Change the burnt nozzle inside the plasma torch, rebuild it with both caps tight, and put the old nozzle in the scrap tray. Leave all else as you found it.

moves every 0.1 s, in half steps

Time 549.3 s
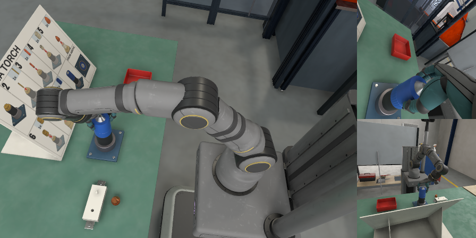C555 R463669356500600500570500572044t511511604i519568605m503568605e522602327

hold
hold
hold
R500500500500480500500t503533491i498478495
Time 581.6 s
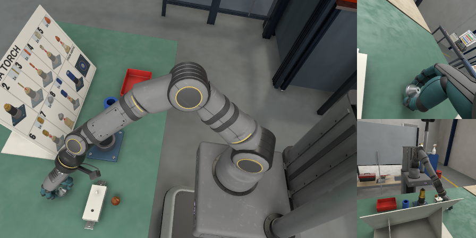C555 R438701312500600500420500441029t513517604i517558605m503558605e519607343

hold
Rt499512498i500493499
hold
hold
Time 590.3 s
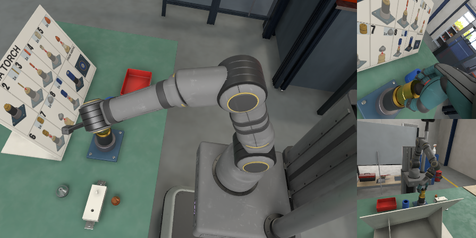C555 R463670355500600500473500596032t511516604i518561605m504561605e543587330

R502498499500370500500t502518496i499490498
R502500499500388500500
R502500499498404501500
R502500499498414501500t501516496
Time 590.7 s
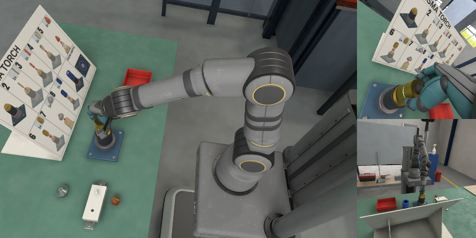C555 R464670355501600500418501558032t512517604i518563605m503562605e553584332

R501500502499422503500i499488497
R499500503501426502500t501515497m501492498
R499500503501430502500
R499500503500426500500
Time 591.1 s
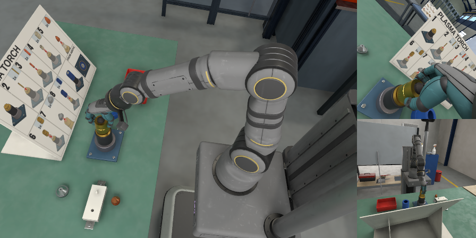C555 R464670355501600501402501519032t512517604i518563605m503562605e555584335

R498498501498410501500e489512557
R498498501496392502500
R498498501496374502500
R498498501496360502500
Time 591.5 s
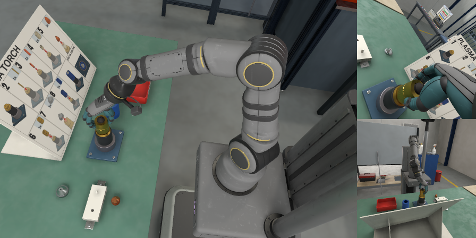C555 R464670355501600501407502464032t512517604i518562605m503562605e552586345

R500498500496352502500
R500498500496350500500
R500498500497350499500
R500498500497350499500
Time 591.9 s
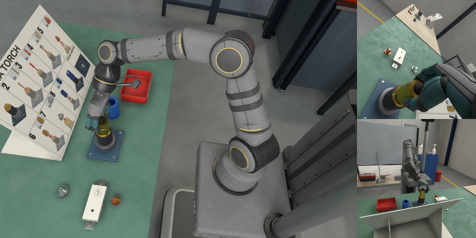C555 R464670355500600500465500406032t512516605i518561605m503561605e541597360

R500498500500352500500t502518496i499490498m501494499
R500500500500354500500
R500500500499372498500
R500500500499400498500t501515497i499491499m500495499
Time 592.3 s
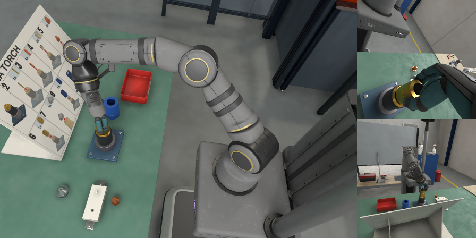C555 R463670355499600500544500410033t513516605i518562605m503561605e525612362

R500500500501462497500t500506499i500496499m500498499
R500500500502528499500t499500500i500500499m500501500
R500500500502588499500t499499500i500501500
R501498502500626500500t500498500i500502500m500502500
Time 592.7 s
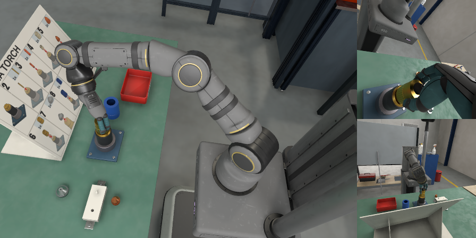C555 R463670355500600501546501411036t512514605i518563605m503562605e525613362

R500498500498648501500t501498500i500502500m500502500
R501496502498658501500t501496500i500504500m500505500
R500498500498660501500t500495500i500506500m500507500
R501498502497662499500i500504501
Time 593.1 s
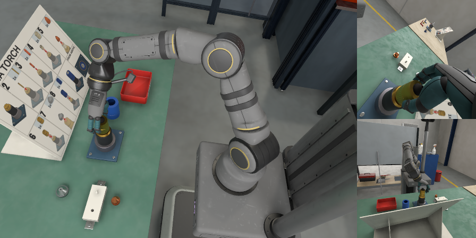C555 R463670355500600501465501406044t513511605i518567605m503566605e541597361

R502500504500662500500t500498500
R503500505500660500500
R502500504501640502500
R502500504501614502500
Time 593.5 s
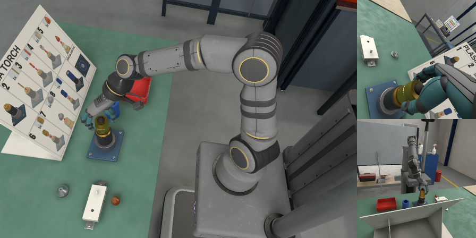C555 R464670355501600500405501468048t513509605i518569606m503570605e552586345

R499498503501594502500
R498498501501582502500
R497496499501578502500
R497496499501576502500e501496457
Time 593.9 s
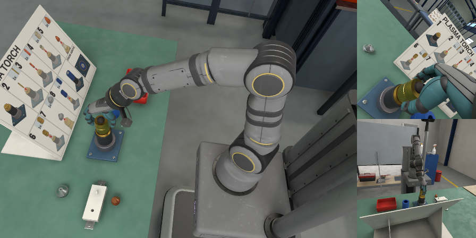C555 R464670355502600500402502518048t513509605i518569606m503570605e555584336

R497496499499574503500
R497498499501574502500
R496498502501588502500
R497498504503610501500
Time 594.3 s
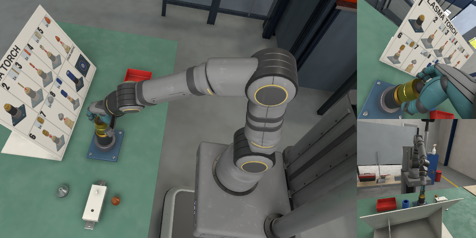C555 R464670355501600499417502556048t513509605i518569606m503570605e553584331

R496496505503632501500e434520468
R497496504505648502500
R497496504504656500500
R500498500504660500500
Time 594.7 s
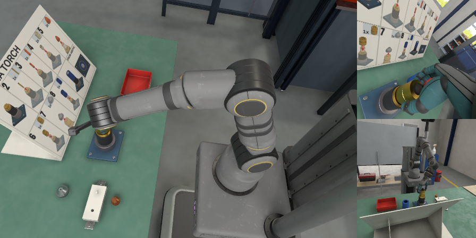C555 R463670356500600499481501598048t513509605i518569606m503570605e542588326

R501500497502660499500
R501502497501660497500
R501504497499654498500t500505500i500496500m500495500
R501504497499638498500t500506500
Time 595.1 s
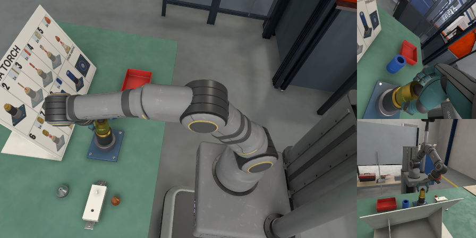C555 R463669356499600501565500576047t513509605i518569606m503569605e523601324

R501502497497610499500i500495500m500495500
R501502497496568497500t500505500i500494500m500495500
Rt500504500i500494500m500495500
R502502499497512499500t500501500m500495500
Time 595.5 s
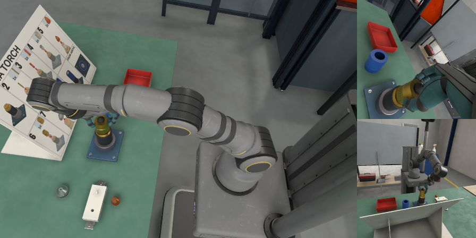C555 R463670355500600501593500537036t513515605i518563606m503563606e516610327

R500500500i499497499m500499499
R500500500t501508498i499493498m500498499
R500500500500498500500t501516497i499489498m500496499
R500500500500472500500t502519496i499487497m500494499
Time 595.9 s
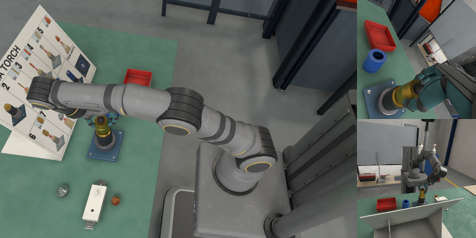C555 R464670355500600500593500536034t512515604i518562605m503562605e515610328

R500500500500438500500
R500498500500398500500t502518496i499486497m501494498
R500498500500370500500t501518496i500486497
R500498500500352500500
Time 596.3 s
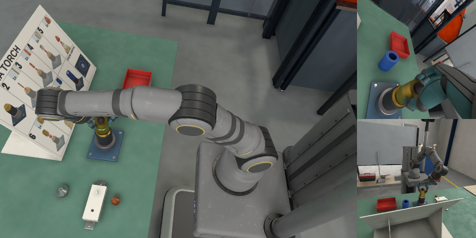C555 R464670355500600500568500573033t513516604i517562606m503561605e522602324

R498498501500344500500
R498498501500340500500
R500500500500340500500
R499500498500340500500
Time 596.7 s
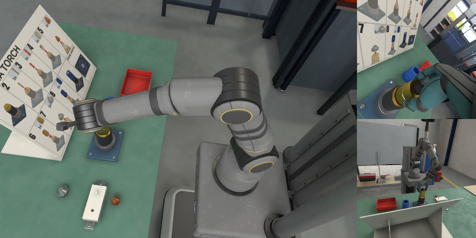C555 R463670356500600500486500599033t513515604i518561606m504561605e540589325

R501500497500344500500
R501500497500364500500
R501500497498390501500
R502500499499412503500
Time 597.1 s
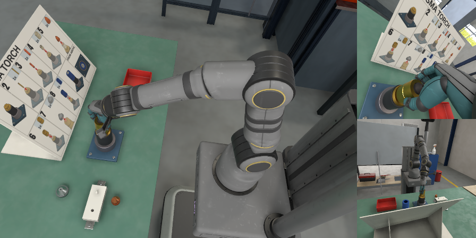C555 R464670355501600500419501559033t513517604i518562606m504562605e553584330

R500500500499424503500
R500500500500428500500e507502532
R501500502500428500500
R500500500497424499500
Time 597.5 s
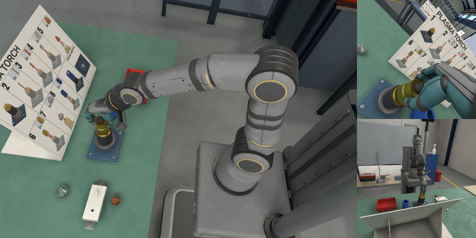C555 R464670355501600501402501520033t513517604i518563606m504562605e555584334

R500500500496422502500
R499500498496412500500
R499498498496390500500
R499498498496366500500
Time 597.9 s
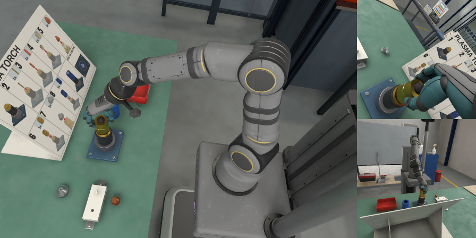C555 R464670355501600502404502472033t513517604i518563606m504562605e552586341

R497498499494348501500e436556603
R499498498494342501500
R500498500496342500500
R501498502497342499500
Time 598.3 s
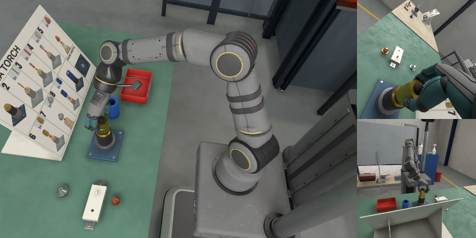C555 R463670355500600501450501414033t512516604i518561606m504561605e541595356

R501500502499342498500
R501500502499348498500
R501500502499364498500
R501500502498404496500t501511498i499492498m500497499
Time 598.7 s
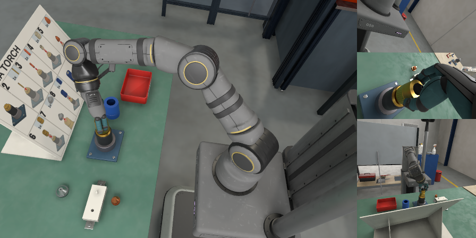C555 R463670355499600500544501410033t513516604i518561606m504561605e525611360

R501500502499476498500t500502500i500499500m500499500
R501500502499548498500t500499500i500501500m500501500
R501498502500606500500t499498500i500501500m500502500
R500498500500638500500t500498500i500502500m500502500
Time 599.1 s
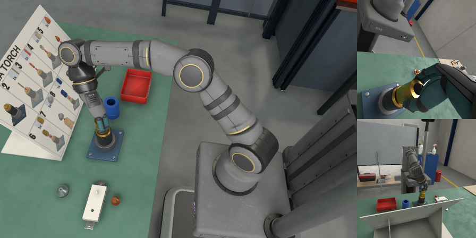C555 R463670355500600500538500408036t512514605i518563606m504563605e526610360

R500498500499654498500t500498500i500502500m500502500
R500498500497660499500t501494500i500507500m500506500
R501498502497662499500m500506500
R501500502500662500500t501497500i500504500
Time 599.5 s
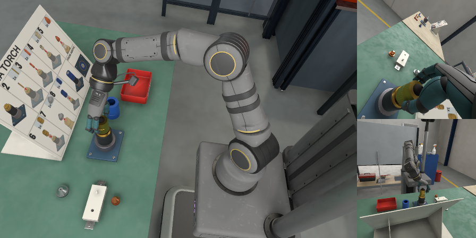C555 R463670355500600500455500411046t513509605i518569606m504567605e542595356

R502500504500662500500
R502500504501652502500t500501500
R502498504499628503500
R500498504499604503500
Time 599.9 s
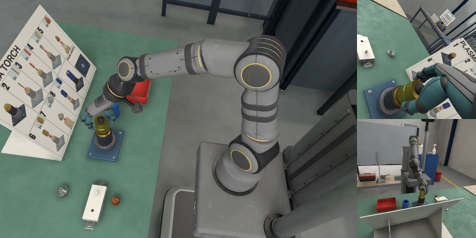C555 R464670355501600501403502475048t513509605i518570606m504569605e553586342

R499498503499588503500
R498498501501580502500
R497498499501576502500e503494458
R497496499501574502500
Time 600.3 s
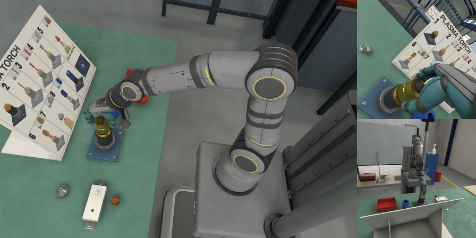C555 R464670355501600500403501522048t513509605i518570606m504569605e555584334

R497496499501574502500
R496496502501576502500
R497498504503594501500
R496498505503618501500e449516466
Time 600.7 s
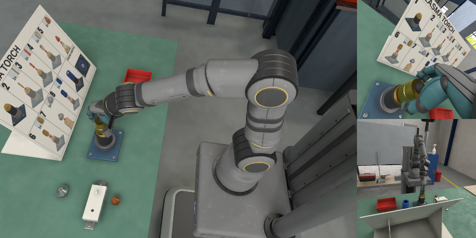C555 R464670355501600499421502561048t513509605i518570606m504569605e553584330

R496498505503640501500
R497496504504652500500
R499498503504658500500
R500500500504660498500
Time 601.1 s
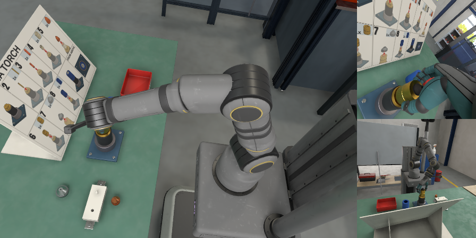C555 R463669356500600499478501598048t513509605i518570606m504569605e540589324

R501502497502660499500
R501502497499660498500t500501500m500499500
R502502495499648498500t500505500i499496500m500495500
R501502497497630499500
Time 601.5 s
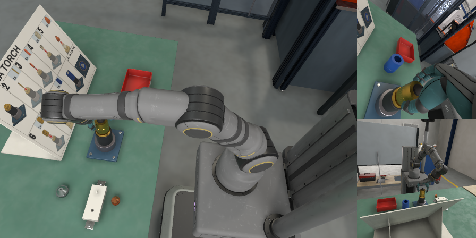C555 R463669356499600501571500570046t513510605i518569606m504568605e522603322

R501504497497594499500t500505500i500496500m500495500
R502502499t500504500i500494500m500495500
Rt500504500i500494500m500495500
Rt500504500i500493500m500495500
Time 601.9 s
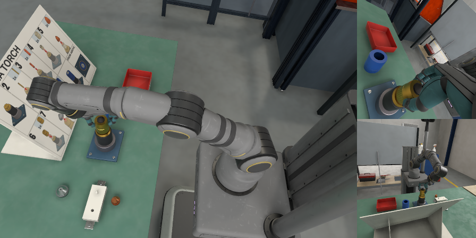C555 R464669355500600501593500537036t513514605i518563606m504562605e516610326

R500500500499502498500t500502499i500497499m500500499
Rt500509498i500494498m500498499
Rt501516496i499490497m500496498
Rt501518497i499488498m500495499
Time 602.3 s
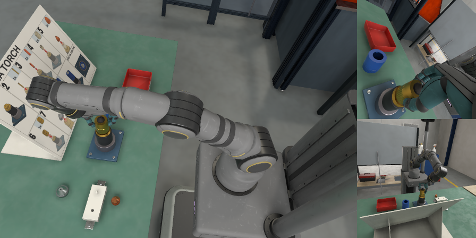C555 R463670355500600500593499536033t513516604i518562605m504562605e515611326

R500500500498490501500t501512498i499491498m500496499
R500500500498460501500
R500500500498424501500
R500498500500386500500t500512498
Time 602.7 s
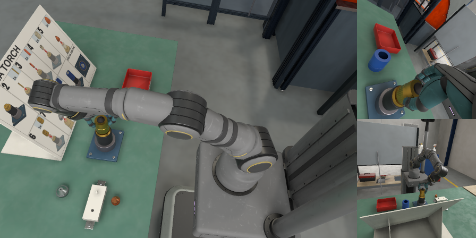C555 R463670355500600500586500552033t514516604i517562605m503561605e518607324

R500498500500360500500t500514497i500490498
R500498500500346500500t500516497i500488498m500495499
R500498500500342500500
R500498500500340500500
